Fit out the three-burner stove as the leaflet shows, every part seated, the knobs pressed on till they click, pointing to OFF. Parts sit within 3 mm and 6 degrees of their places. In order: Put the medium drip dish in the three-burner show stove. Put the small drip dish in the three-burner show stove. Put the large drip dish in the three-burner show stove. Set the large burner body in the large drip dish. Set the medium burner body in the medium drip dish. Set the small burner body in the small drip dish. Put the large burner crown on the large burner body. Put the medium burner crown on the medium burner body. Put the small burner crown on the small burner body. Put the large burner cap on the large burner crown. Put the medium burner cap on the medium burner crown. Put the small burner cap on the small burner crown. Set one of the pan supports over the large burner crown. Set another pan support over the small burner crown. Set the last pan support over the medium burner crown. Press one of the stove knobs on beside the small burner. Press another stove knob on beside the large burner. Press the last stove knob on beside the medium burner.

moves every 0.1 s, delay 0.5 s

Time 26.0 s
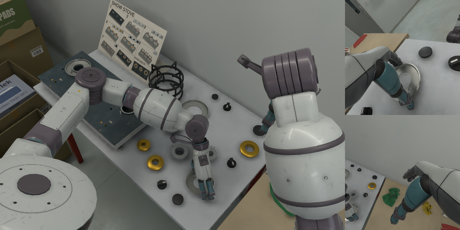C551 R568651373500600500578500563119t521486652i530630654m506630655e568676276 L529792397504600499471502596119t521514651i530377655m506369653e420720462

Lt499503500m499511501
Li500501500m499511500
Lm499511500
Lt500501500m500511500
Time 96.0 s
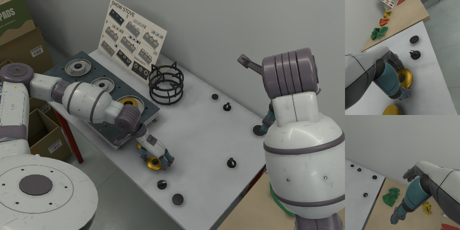C551 R568651373500600500578500563119t521486652i530630654m506630655e567676276 L482791420502600500408502539069t522488653i530399655m506399655e351716463

L500498500m500506499
L500495500
L500491500
L500487500
L500484500
L500483500
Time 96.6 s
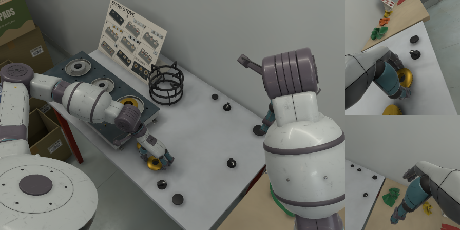C551 R568651373500600500578500563119t521486652i530630654m506630655e567676276 L482791420501600500408502539067t522486653i530399654m506399654e351715463

L500488500
Le500495500
hold
hold
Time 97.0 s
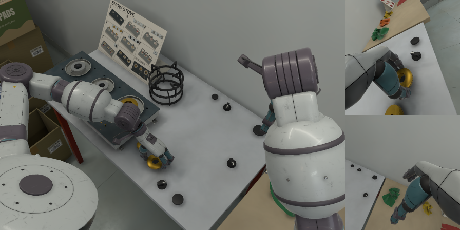C551 R568651373500600500578500563119t521486652i530630654m506630655e567676276 L481788420502600500408502539066t522486653i530399654m506399654e350714462

L499492500
L497481504
L488470516500498500500
L478465529500496500500
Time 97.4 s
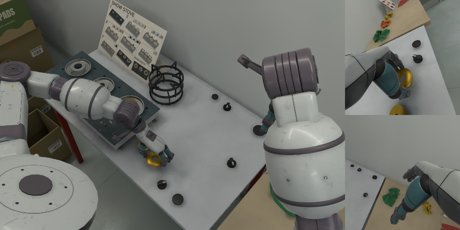C551 R568651373500600500578500563119t521486652i530630654m506630655e567676276 L481784420502600500408502539066t522486653i530399654m506399654e350712462

L469466540500495500500
L463472546500495500500
L461477550500495501500
L460480551500494501500
